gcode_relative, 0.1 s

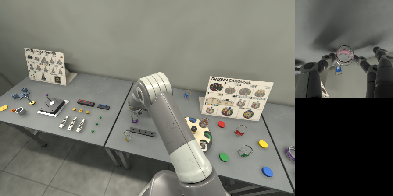R 657 264 34, 58 -41 -70, 69 71 16, 45, tips 0 -36 175, 30 95 176, 0 33 178, -30 106 172. Base. Camera 17 176 854, 64 17 -75, 25 -97 0

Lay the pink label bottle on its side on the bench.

G91 G1 X0.0 Y0.0 Z0.0 A0.1 B-0.2 C0.0 S30.8
